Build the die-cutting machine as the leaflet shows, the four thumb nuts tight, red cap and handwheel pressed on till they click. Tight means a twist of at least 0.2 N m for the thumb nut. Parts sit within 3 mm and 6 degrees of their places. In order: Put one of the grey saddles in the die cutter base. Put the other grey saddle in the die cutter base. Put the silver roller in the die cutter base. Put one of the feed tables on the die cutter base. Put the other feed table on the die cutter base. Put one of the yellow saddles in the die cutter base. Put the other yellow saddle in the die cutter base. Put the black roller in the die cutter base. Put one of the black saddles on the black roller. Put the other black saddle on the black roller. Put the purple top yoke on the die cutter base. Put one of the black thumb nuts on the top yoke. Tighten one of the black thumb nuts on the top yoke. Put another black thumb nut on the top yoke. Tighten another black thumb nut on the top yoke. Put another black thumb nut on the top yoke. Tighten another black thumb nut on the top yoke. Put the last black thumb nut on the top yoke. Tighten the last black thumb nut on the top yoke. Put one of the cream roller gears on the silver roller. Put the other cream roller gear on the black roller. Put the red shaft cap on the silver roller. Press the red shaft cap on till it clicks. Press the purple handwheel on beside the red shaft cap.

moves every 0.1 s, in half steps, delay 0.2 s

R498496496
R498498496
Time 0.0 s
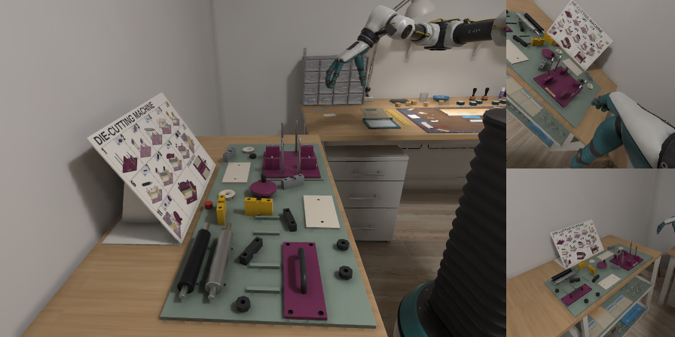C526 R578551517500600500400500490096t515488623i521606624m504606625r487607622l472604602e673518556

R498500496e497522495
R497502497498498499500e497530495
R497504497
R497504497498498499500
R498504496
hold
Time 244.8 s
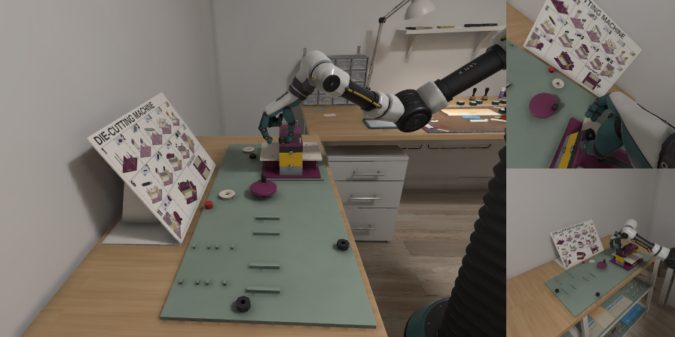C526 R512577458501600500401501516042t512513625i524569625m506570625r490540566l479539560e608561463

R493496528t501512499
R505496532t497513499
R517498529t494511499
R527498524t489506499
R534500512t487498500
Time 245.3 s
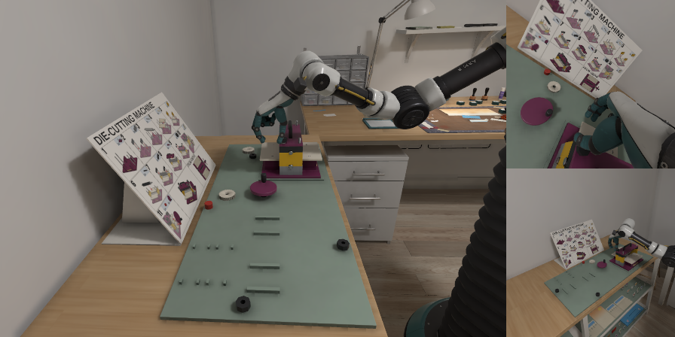C526 R509577462500600499401500516027t527527624i524569625m506570625r490540566l479539560e608559466

R537502496t487491501
R529500480t490485503
R522500469t496482504
R520500472t501483503
R521500481t506487503
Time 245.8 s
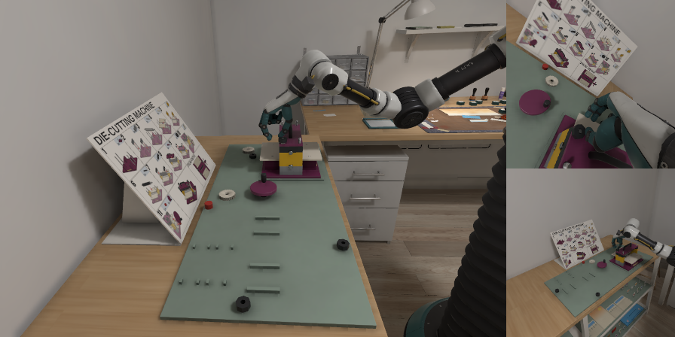C526 R515577464500600500401500517022t507533622i524569625m506570625r490540566l479539560e612562470

Rt507495501
Rt505503500
Rt503506499
Rt502506500
R504496498t501503500
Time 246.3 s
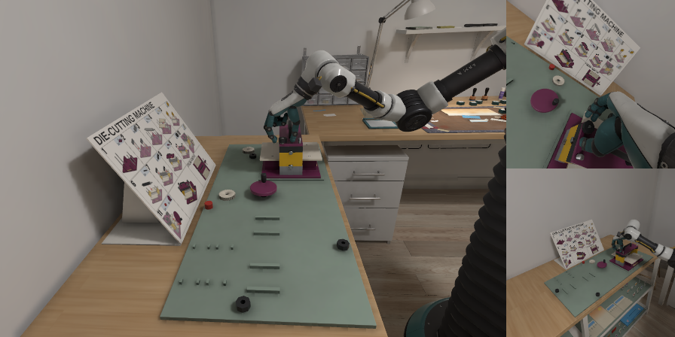C526 R517577460500600500401500516034t514520625i524569625m506570625r490540566l479539560e613563470

hold
hold
hold
R488498490
R473498483
R468498485
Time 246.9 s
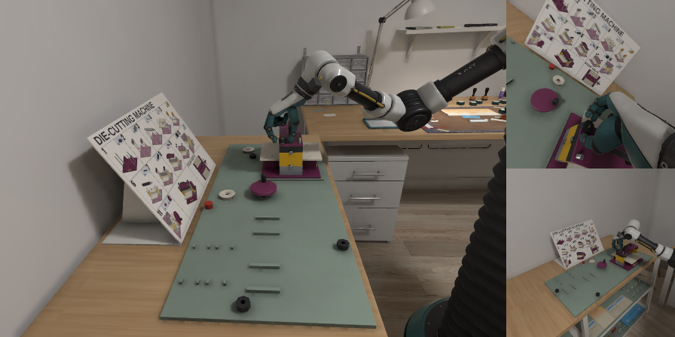C526 R517577461500600500401500516030t515524625i524569625m506570625r490540566l479539560e612563468

R473496492
R481496492t500506499
R493496489t499507499
R518496491t499506499
R537496499t500501500
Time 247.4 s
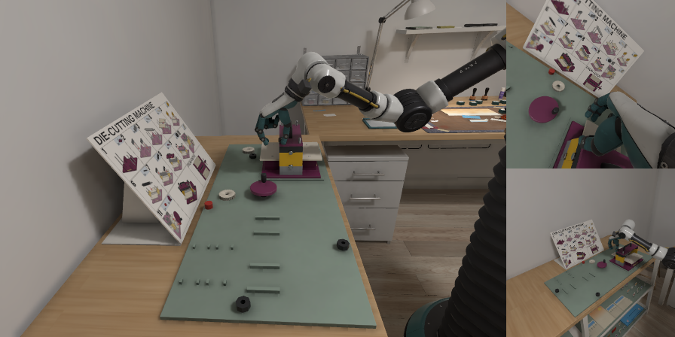C526 R510577457500600500401500516031t516523625i524569625m506570625r490540566l479539560e608560461

R542494515t500499500
R533494526
R519496521
hold
hold
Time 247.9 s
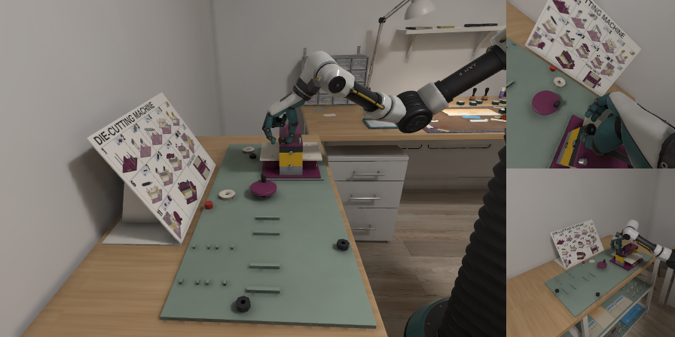C526 R517577460500600500401500516029t515525624i524569625m506570625r490540566l479539560e613563470

hold
hold
hold
hold
R502496501500456500500
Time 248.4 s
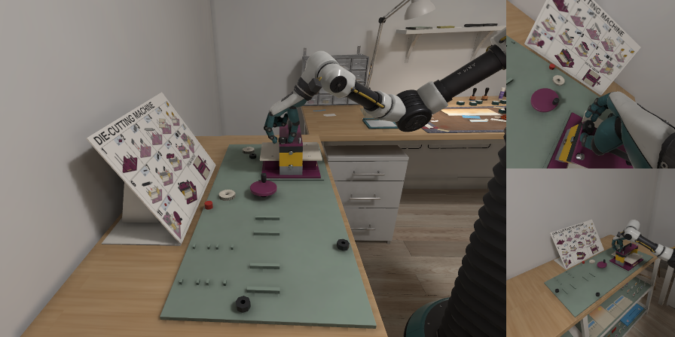C526 R517577460500600500401500516030t515525624i524569625m506570625r490540566l479539560e613563470

R503496500500410500500
R504494501499396502500
R503496500499402502500
R501494498499406502500
R503494497499408502500
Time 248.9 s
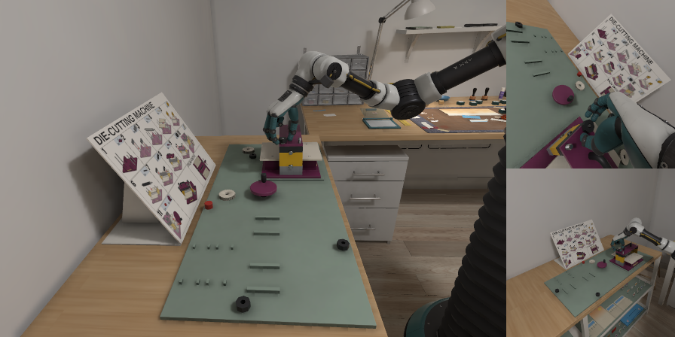C526 R517578461501600501412501452030t515525624i524569625m506570625r490540566l479539560e613555482

R503494497497420500500
R503494497497450500500
hold
hold
hold
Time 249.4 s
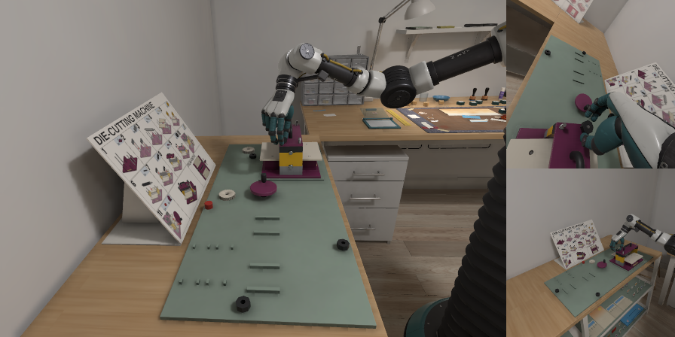C526 R517577460500600499452499412030t515525624i524569625m506570625r490540566l479539560e604546477

hold
Rt500504500i500495500m500495500
hold
Rt500504500i500495500m500495500
Rt500499500i500495500m500495500
